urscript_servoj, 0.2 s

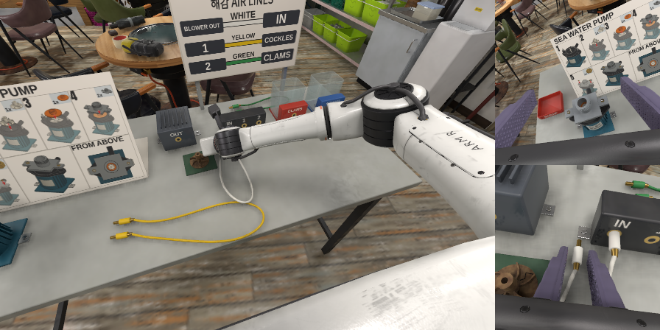R joints 78 19 -107 81 -150 56 89, 662 -76 18, 73 2 -69, 3 -100 0, 30. L joints -27 59 83 139 -100 91 3, 361 470 366, 85 11 -51, -4 -96 -27, 128. Torso joints 376. Base. Head -17 50. Camera 143 -22 520, 61 -18 -77, -29 -96 0
servoj([1.3588, 0.3380, -1.8650, 1.4176, -2.6261, 0.9765, 1.5569]) # right
rq_move(195) # right
servoj([-0.4695, 1.0225, 1.4484, 2.4326, -1.7469, 1.5894, 0.0566]) # left
rq_move(0) # left
set_torso([0.376])
set_base([0.000, 0.000, 0.0000])
set_head([-0.2916, 0.8799])

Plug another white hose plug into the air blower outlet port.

rq_move(255) # right
set_base([0.000, 0.000, 0.0002])
